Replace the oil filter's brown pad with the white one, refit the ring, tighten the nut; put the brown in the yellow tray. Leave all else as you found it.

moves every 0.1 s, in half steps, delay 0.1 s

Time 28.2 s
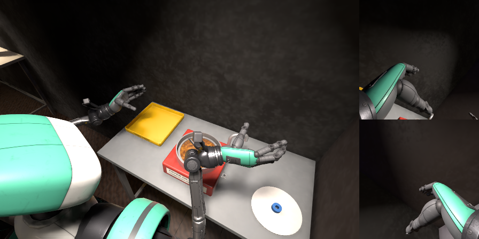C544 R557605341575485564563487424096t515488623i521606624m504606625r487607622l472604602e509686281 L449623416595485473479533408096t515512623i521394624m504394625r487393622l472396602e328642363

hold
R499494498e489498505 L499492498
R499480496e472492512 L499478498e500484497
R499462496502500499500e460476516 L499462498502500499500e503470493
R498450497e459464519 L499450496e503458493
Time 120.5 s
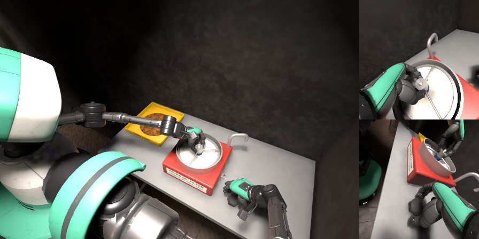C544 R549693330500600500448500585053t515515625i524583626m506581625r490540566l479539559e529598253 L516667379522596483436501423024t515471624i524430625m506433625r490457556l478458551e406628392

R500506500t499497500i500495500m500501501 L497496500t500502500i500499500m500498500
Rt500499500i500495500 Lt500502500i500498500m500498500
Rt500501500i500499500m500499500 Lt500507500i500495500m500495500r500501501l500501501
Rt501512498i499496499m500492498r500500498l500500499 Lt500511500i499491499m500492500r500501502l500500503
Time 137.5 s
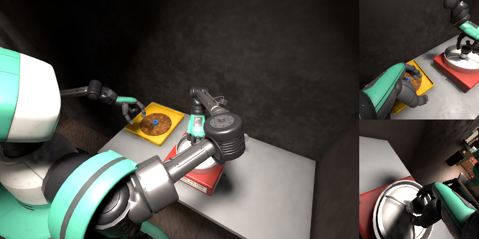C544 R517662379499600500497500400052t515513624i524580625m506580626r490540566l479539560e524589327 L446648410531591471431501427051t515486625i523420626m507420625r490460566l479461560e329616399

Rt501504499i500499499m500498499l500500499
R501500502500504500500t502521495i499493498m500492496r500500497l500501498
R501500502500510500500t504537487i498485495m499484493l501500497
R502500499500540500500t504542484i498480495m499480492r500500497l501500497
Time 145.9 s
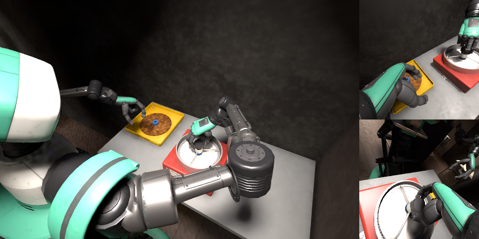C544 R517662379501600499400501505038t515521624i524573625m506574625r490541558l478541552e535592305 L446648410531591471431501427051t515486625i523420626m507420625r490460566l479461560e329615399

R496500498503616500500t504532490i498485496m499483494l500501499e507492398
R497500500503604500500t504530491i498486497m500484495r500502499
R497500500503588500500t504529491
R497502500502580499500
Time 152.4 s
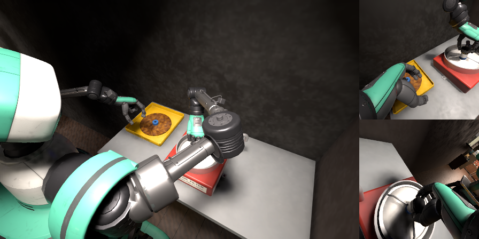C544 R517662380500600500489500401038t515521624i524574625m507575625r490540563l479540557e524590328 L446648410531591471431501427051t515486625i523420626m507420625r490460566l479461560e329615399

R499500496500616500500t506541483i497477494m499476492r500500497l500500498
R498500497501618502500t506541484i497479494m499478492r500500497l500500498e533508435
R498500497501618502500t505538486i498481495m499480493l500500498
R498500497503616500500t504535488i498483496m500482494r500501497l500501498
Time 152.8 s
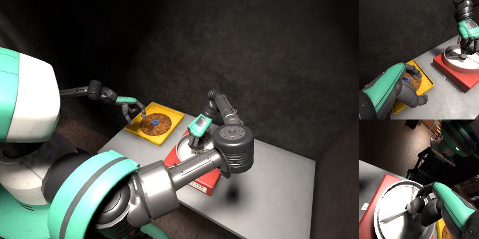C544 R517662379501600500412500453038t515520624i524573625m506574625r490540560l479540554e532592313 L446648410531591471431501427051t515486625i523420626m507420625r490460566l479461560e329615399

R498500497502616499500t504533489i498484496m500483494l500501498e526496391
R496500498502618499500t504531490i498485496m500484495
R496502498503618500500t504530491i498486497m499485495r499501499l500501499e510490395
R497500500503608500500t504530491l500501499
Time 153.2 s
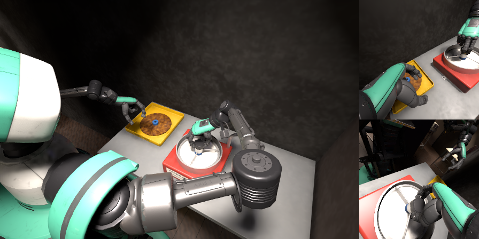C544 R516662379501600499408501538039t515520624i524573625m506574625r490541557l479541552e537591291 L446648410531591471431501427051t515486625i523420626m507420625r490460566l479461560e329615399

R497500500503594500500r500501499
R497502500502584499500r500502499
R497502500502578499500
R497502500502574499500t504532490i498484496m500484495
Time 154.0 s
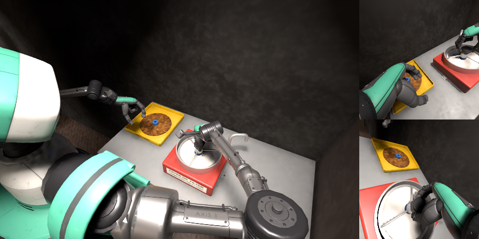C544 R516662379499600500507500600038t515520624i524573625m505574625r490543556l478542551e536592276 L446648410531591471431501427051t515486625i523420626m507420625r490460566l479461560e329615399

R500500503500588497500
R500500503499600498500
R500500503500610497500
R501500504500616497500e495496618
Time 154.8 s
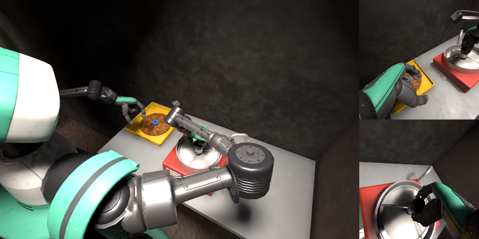C544 R516663380499600501600501493038t514520624i524573625m506574625r490543556l478542551e532595312 L446648410531591471431501427051t515486625i523420626m507420625r490460566l479461560e329615399

R501500502497590500500i498484496e473474566
R500498500499544498500
hold
hold
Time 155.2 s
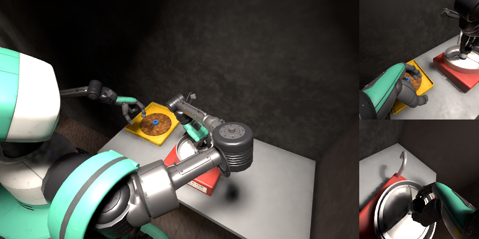C544 R517663380500600501582500443038t514520624i524573625m506574625r490543556l478542551e529591320 L446649410531591471431501427051t515486625i523420626m507420625r490460566l479461560e329615399

Rt503524494i499489498m500488497e498492504
R498500501499498498500t501508499i500496499m500496499
Rt500499500i500501500m500501500
R501500502500496500500t500499500i500501500m500501500e498488501
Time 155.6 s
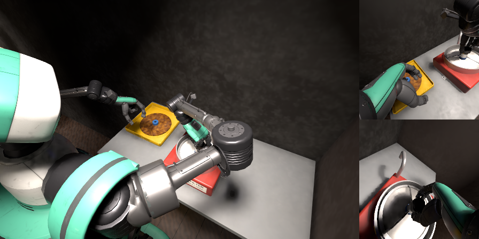C544 R516663380501600500582500443039t515520624i524573625m506574625r490543556l478542551e528591321 L446648410531591471431501427051t515486625i523420626m507420625r490460566l479461560e329615399

R500500500498480501500t500498500i500501500m500501500e499478498
R498498501498458501500t500498500i500502500m500502500
R498500501500428500500t500494500i500505500m500505500r500499501l500499501
R499498498500404500500t500493500i500508500m501508500r500499502l500500503
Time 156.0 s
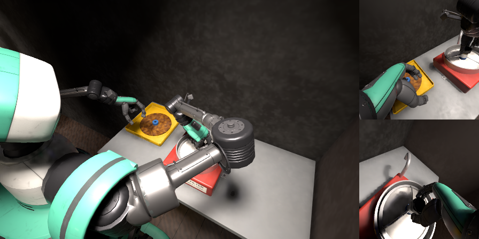C544 R516663380500600499590500457045t515517624i524576625m505577625r490543556l478542551e529587320 L446648410531591471431501427051t515486625i523420626m507420625r490460566l479461560e329615399

R498498497500392500500t500495500i500505500m501506500r500498506l500499503
R498500497500390500500t500499500i500501500m501501500r500499504l501498506
R498500497502390499500m500498500r500497504e520502396
R498500497500390500500i500499500r500498503l500500503
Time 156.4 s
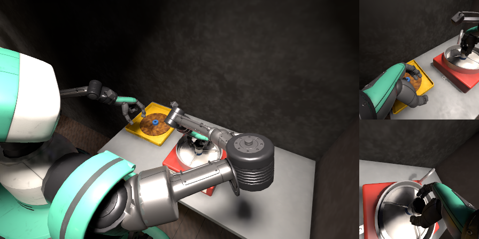C544 R516663380500600499595500532057t515511624i524582625m506584625r490541561l478540555e535586303 L446648410531591471431501427051t515486625i523420626m507420625r490460566l479461560e329615399

R499498498500392500500r500499503l500500502
R500498497500396500500
R501500494501406502500
R502500496501418502500r500501502l501500501
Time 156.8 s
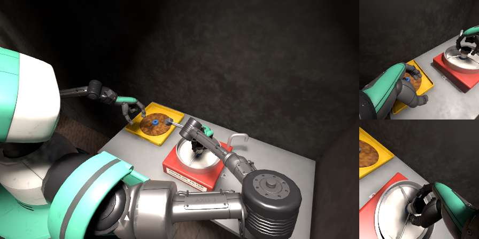C544 R515663379501600498542501591055t515512624i524581625m506582625r490539564l478540559e537588282 L446648410531591471431501427051t515486625i523420626m507420625r490460566l479461560e329615399

R503500498501426502500
R503500500501428502500
R503498500501430502500
R502498499500432503500e501510516
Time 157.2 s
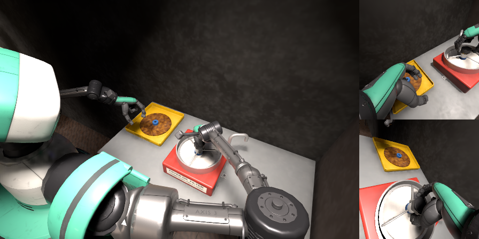C544 R516663379501600499484501599055t515512624i524581625m506582625r490540566l479540559e536590276 L446648410531591471431501427051t515486625i523420626m507420625r490460566l479461560e329615399

R502500499498426501500
R502500499498418501500
R503498500501410502500
R503498500501400502500
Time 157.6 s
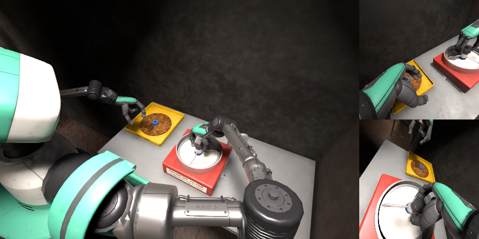C544 R516663378501600499428501570055t515512624i524581625m506582625r490540566l479540560e537592286 L446648409531591471431501427051t515486625i523420626m507420625r490460566l479461560e329615399

R501500502498392501500e496504596
R501500502498388501500
R501498502499388498500
R503500500499390498500e475502600
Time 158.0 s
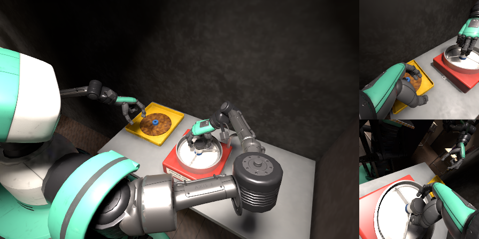C544 R517663379500600501400500507055t515512624i524581625m506582625r490540566l479540560e536593301 L446648410531591472431501427051t515486625i523420626m507420625r490460566l479461560e329615399

R503500500497390500500
R503500500498390497500e467492582
R501500502498388497500
R502498503498388497500e470486555
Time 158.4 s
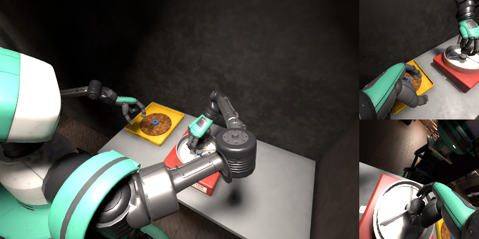C544 R517663379499600501435500424055t515512624i524581625m506582625r490540566l479540560e528593323 L446648410531591471431501427051t515486625i523420626m507420625r490460566l479461560e329615399

R501500502498400497500t500504500i500496500m500496500
R503498500499436496500t500509500i500490500m500490500
R503498500499470496500t500512500i500488500m500488500
Rt500511500i500493500m500490500
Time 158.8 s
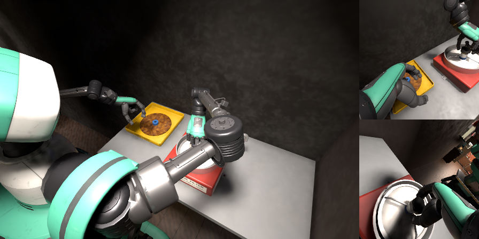C544 R517663379499600500489500401043t515517625i524575626m506576626r490540566l479540560e525591327 L446648410531591471431501427051t515486625i523420626m507420625r490460566l479461560e329615399

Rt501510498i499495499m500495498r500500499l500500499
R501500502500506500500t502527492i498488497m500488495r500500497l500500497
R503500500500524500500t504542483i497480494m499480491
R500500497500564500500t504542483i498479493r500500497e509504484
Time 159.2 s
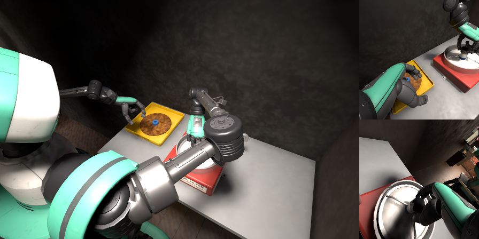C544 R517663380500600500488500401039t515520624i524574626m506574625r490540564l479540558e525592327 L446648410531591471431501427051t515486625i523420626m507420625r490460566l479461560e329615399

R499500496502598499500t504539486i498478494m499478492r500500497l501500498
R499498496502612499500t504533490i498481496m500481494l501501498
R499498496501616502500t504536487i497480495m500479493r500500497l501501498e532506434
R498500497501616502500t505539485i497479494r500500497l500500498
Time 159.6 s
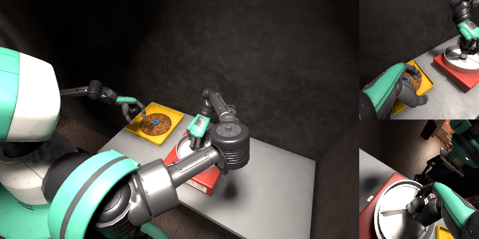C544 R517663379501600500425501434038t514520624i524572625m506574625r490540561l479540555e530593318 L446648410531591471431501427051t515486625i523420626m507420625r490460566l479461560e329615399

R498500497501614502500l500500498
R498500497503614500500t505537487i498481495m500481493r500501497l500500498e527494398
R496500498502616499500t505535488i498482495l500501498
R497500500502616499500t505534489m500482494
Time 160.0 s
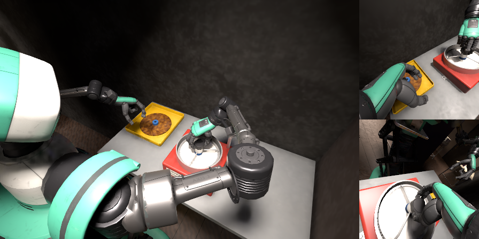C544 R517663379501600499400501503038t514520624i524572625m506574625r491540558l479540553e535593303 L446648410531591471431501427051t515486625i523420626m507420625r490460566l479461560e329615399

R497500500503610500500t505533489i497483496r499501499l500501499
R497500500503598500500i497484496r499501499l500501499e498488421
R499500498502586499500r499502499
R499500498502578499500t506533490m499483494
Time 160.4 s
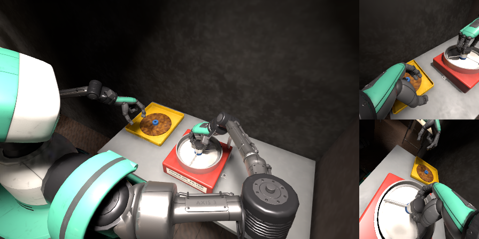C544 R516663379500600499434501575038t514520624i524572625m506574625r490541556l478542551e537592283 L446648410531591471431501427051t515486625i523420626m507420625r490460566l479461560e329615399

R497502500502574499500t506533489i498483495m499482494
R497502500502572499500e497512478 Le502500499
R497500500502572499500e497526485
R498500501500570497500t505535488i498482495
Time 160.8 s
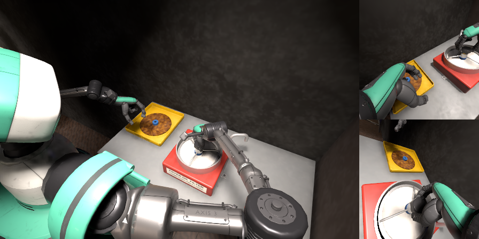C544 R516663379499600499485501599038t514520624i524572625m506574625r490543556l478542551e536592276 L446648410531591471431501427051t515486625i523420626m507420625r490460566l479461560e329615399

R498500501500566497500t506536487i498481495m500481493
R498500501500560497500t505537487m500480493
R498498501500556497500
R498498501500552497500t506537487i497481495
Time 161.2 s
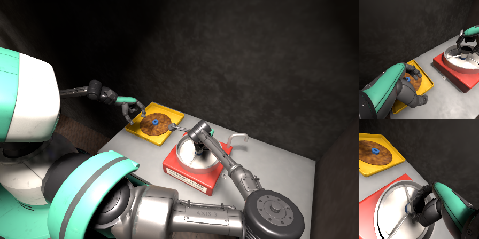C544 R516663379499600500534501594038t514520624i525572625m506574625r490543556l478542551e537594278 L446648410531591471431501427051t515486625i523420626m507420625r490460566l479461560e329615399

R501498502502548499500
R503498500502542499500t512535488i496483495
R504498499499536498500t515533489i497486496m498480493
R506498498499524498500t517531490i497487496m498480493
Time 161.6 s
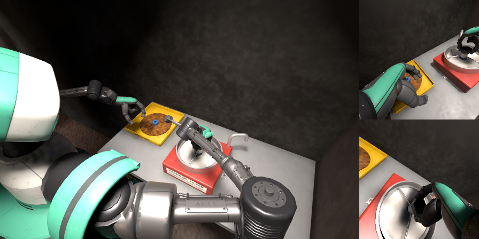C544 R515663380500600501564500577036t507521623i525570625m508575626r490543556l478542551e537595285 L446648410531591471431501427051t515486625i523420626m507420625r490460566l479461560e329615399

Rt518530491i497488497m497480493
Rt519530491i497490497
Rt519530491
R507498495499502498500t514521495i498493498m498486496
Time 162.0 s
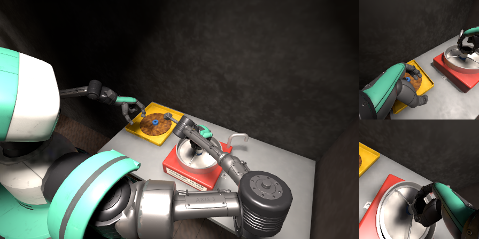C544 R515663380500600500570500572037t508520624i525569625m508576626r490543556l478542551e537596288 L446648410531591471431501427051t515486625i523420626m507420625r490460566l479461560e329615399

R507498495499496498500t504506499i499498499m500496499
R507498495500490500500t499500500i500501500m501500500
R507500495500488500500t498499500i500501500m500501500
R505500497499486498500t498499500i500501500m500502500
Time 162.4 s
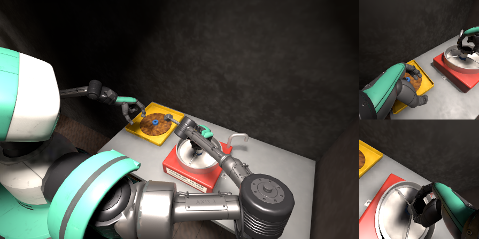C544 R515663380500600500564500577041t509518624i525571625m509576626r490543556l478542551e537596285 L446648410531591471431501427051t515486625i523420626m507420625r490460566l479461560e329615399

R502498496499486498500t499499500i500502500m500503500
R500494497500490500500t501494500i499505500m500506500r500499502l500499501
R500492500500494500500t504490500i499512500m499510499r500499504l500498503
R500486500t505489500i498516500m498511499l501498506
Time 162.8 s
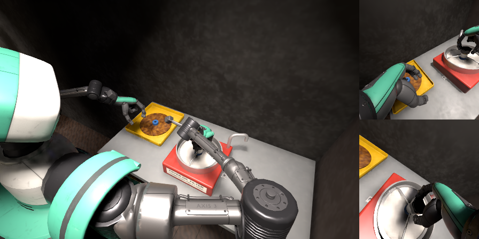C544 R516662379500600500559500581049t508515624i525575625m508581626r490542557l478542551e537595283 L446648410531591471431501427051t515486625i523420626m507420625r490460566l479461560e329615399

R500468500t505493500i499511500m498506499r500499506l500499504e501482494
R502450496501502502500i499504500m499501500l500500502
R518446480503504505500t502500500r500500503l500500502
R538452464507508507500i500499500r500500502
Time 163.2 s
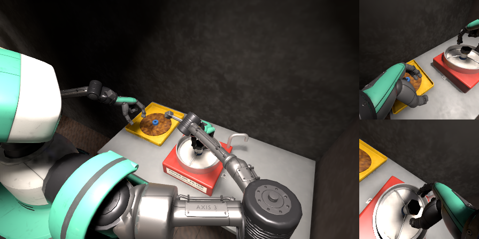C544 R516654379499600501559500581068t514506624i524588625m506588625r490541563l478540556e537593282 L446648410531591471431501427051t515486625i523420626m507420625r490460566l479461560e329616399

R560468443512512511500r500500502
R574480428516514516500l501500501
R581486421517516517500r500500502l501500501
R583486423517518517500
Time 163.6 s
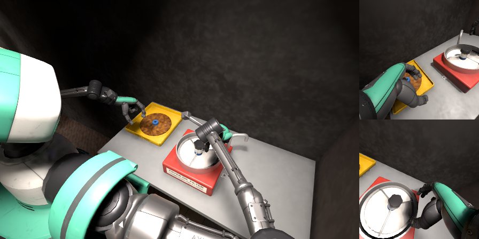C544 R533647365489599513567498574066t514506624i524588625m506588625r490541565l479540558e530596255 L446648409531591471431501427051t515486625i523420626m507420625r490460566l479461560e329616399

R581488424517518517500l500499501
R579488425517516517500
R576488430516514516500
R568490437515514514500e460514460
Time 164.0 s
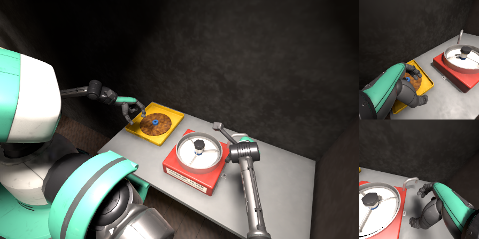C544 R548645351480595525575499566066t514506624i524587625m506588625r490541566l478539559e521598241 L446648410531591471431501427051t515486625i523420626m507420625r490460566l479461560e329616399

R552492452510512510500e472516473
R533494467507508507500
R516496484
hold
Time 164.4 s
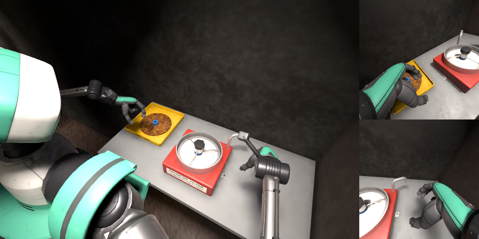C544 R558643342475591534580500560066t514506624i524587625m506588625r490541566l478539559e515600234 L446648409531591471431501427051t515486625i523420626m507420625r490460566l479461560e329616399

hold
hold
R500500500
hold
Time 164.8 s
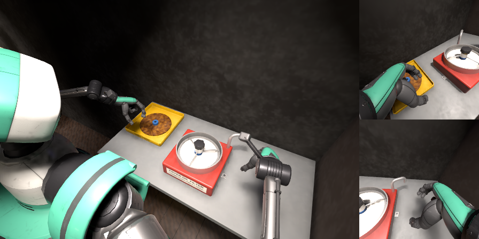C544 R558643342475591534580500560066t514506624i524587625m506588625r490541566l478539559e515600234 L446648410531591471431501427051t515486625i523420626m507420625r490460566l479461560e329616399

hold
hold
hold
hold
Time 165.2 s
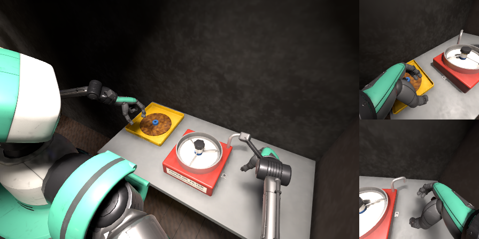C544 R558643342475591534580500560066t514506624i524587625m506588625r490541566l478539559e515600234 L446648410531591471431501427051t515486625i523420626m507420625r490460566l479461560e329616399

done
